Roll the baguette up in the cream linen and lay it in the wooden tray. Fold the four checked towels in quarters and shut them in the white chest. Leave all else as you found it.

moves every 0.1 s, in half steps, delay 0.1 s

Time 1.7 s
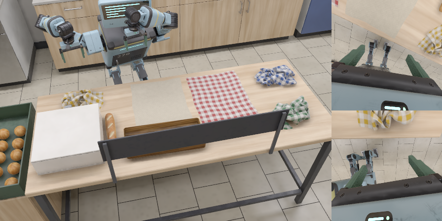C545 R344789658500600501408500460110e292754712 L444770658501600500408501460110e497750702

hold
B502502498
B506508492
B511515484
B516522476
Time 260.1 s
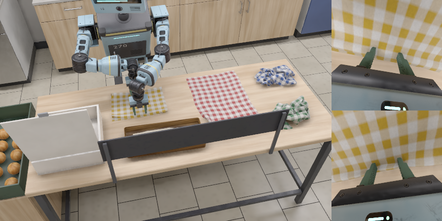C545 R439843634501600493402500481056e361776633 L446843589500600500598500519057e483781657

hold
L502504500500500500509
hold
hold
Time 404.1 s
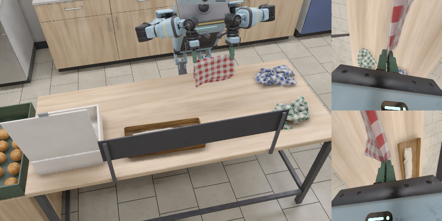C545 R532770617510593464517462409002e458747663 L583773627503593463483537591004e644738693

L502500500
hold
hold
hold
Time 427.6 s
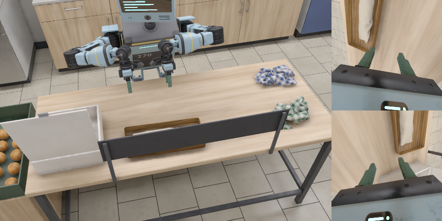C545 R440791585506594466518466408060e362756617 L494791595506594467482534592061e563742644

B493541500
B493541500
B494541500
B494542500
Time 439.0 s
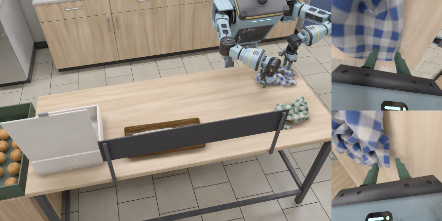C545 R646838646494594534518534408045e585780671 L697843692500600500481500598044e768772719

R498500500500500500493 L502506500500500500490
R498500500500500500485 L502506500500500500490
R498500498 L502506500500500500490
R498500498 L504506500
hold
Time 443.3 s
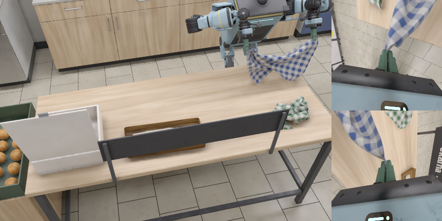C545 R611773648510583446516445418002e534754693 L719774671511582444484557580003e778745741

R488472491474500495500 L511470487478500497500
R494486496482500497500 L506484494486500497500
L502494498
hold
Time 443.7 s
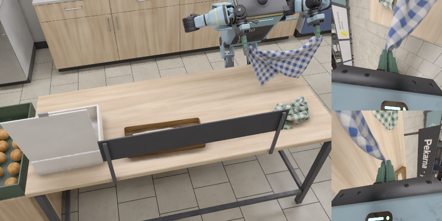C545 R608768646513574434515433427002e529754697 L721768668513574434486567573003e780745743

R500500498
hold
hold
hold
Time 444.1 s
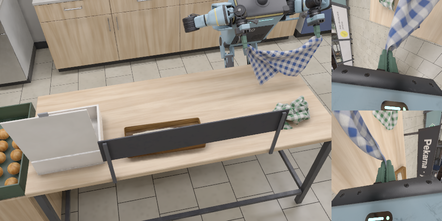C545 R608768646513574434515433427002e529754697 L721768668513574434486567573003e779744743

hold
hold
hold
hold
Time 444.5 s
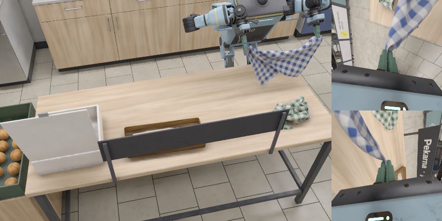C545 R608768646513574434515433427002e529754697 L721768668513574434486567573003e779744743

hold
B500498500
B500496500
B500495500
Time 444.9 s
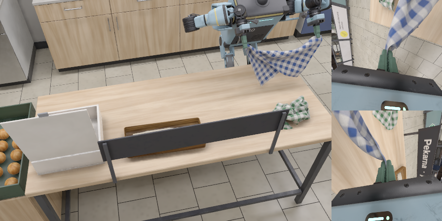C545 R608768646513574434515433427002e529754697 L721768668513574434486567573003e779745743

B500493500
B500491500
B500489500
B500487500
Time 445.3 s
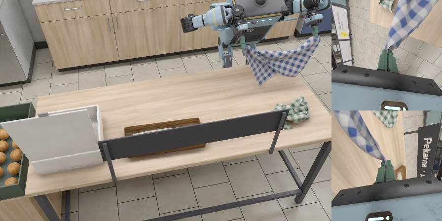C545 R605768646513574434515433427002e526754696 L718768668513574434486567573003e776745742

B500485500
B500483500
B499482500
B499480500
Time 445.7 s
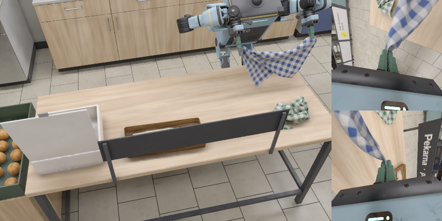C545 R598768644513574434515433427002e520754695 L710768666513574434486567573003e770745741

B500478500
B500477500
B500475500
B500474500
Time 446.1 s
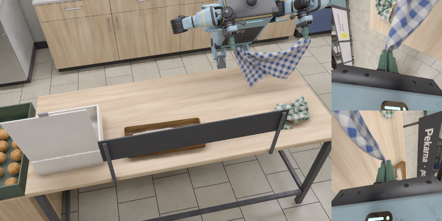C545 R589768643513574434515433427002e511754694 L702768665513574434486567573003e761745740

B500472500
B499471501
B499469501
B500468500
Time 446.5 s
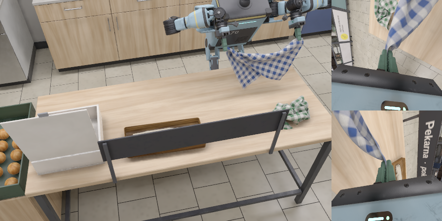C545 R576768640513574434515433427002e499754691 L689768662513574435486567573003e749745738

B500468500
B500466500
B500465500
B499464500
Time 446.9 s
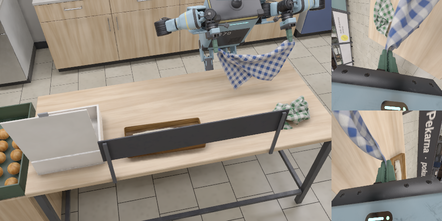C545 R564768638513574434515433427002e485754689 L677768660513574435486567573003e735745735

B499463500
B500462500
B500462500
B500461500
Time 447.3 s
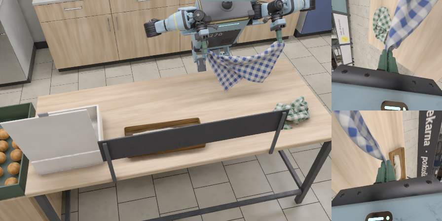C545 R546768634513574434515433427002e469754686 L659768657513574434486567573003e719745732

B499461500
B499460500
B500460501
B500460501
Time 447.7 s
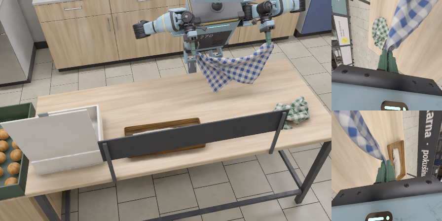C545 R529768631513574434515433427002e452754682 L641768654513574434486567573003e702745729

B499459500
B499459500
B500460500
B500460500
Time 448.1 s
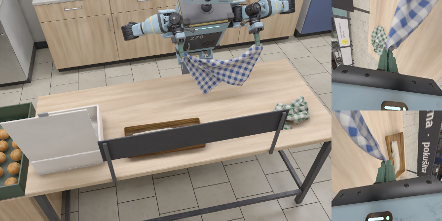C545 R511768628513574434515433427002e435754679 L624768650513574435486567573003e685745726

B500459500
B499459500
B499461500
B500461500
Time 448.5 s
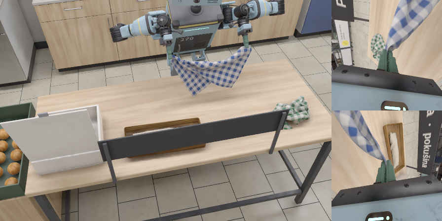C545 R494768624513574434515433427002e417754676 L607768647513574435486567573003e667745722

B500462500
B500462501
B499463501
B499463500
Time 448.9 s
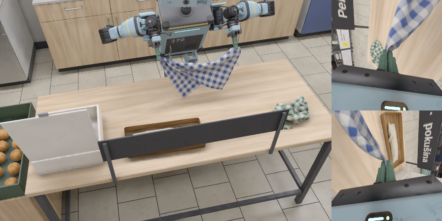C545 R480768621513574434515433427002e401754672 L593768644513574435486567573003e651745719

B500464500
B500465500
B500467500
B499468500
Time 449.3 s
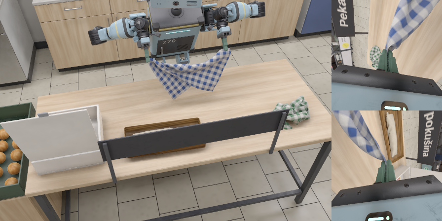C545 R462768618513574434515433427002e385754669 L575768641513574435486567573003e635744716

B499469500
B500470500
B500471500
B500473500
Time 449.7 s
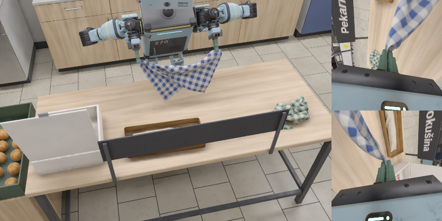C545 R449768616513574434515433427002e372754667 L562768638513574434486567573003e622745714

B500475500
B500476500
B499477500
B499479500
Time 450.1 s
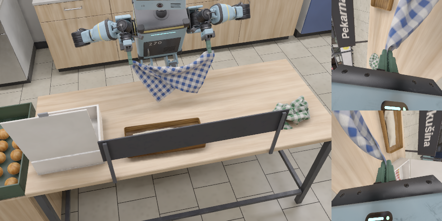C545 R440768614513574434515433427002e361754664 L553768637513574435486567573003e611744712

B500481500
B500483500
B500484501
B500486501
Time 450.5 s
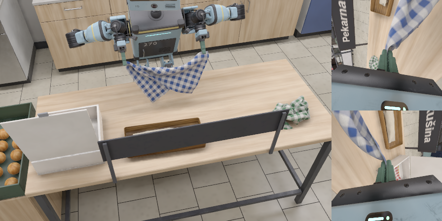C545 R431768612513574434515433427002e353754663 L543768635513574435486567573003e602744710

B500488500
B500490499
B500492500
B500494500
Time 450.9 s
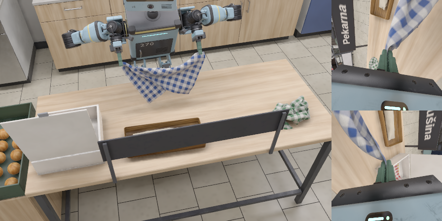C545 R426768611513574434515433427002e347754662 L538768634513574435486567573003e597744709

B500496500
hold
B500499500
hold
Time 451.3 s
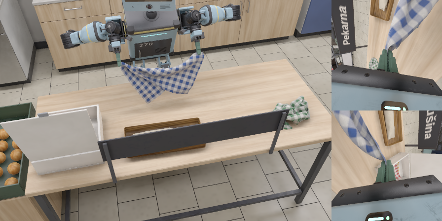C545 R424768611513574434515433427002e345754661 L537768634513574435486567573003e595744709

hold
hold
hold
hold
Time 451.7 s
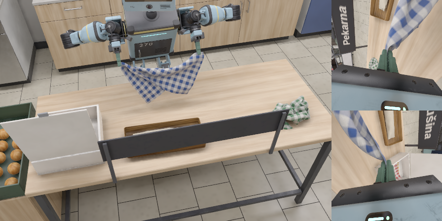C545 R424768611513574434515433427002e345754661 L537768633513574435486567573003e595744709

hold
hold
hold
hold
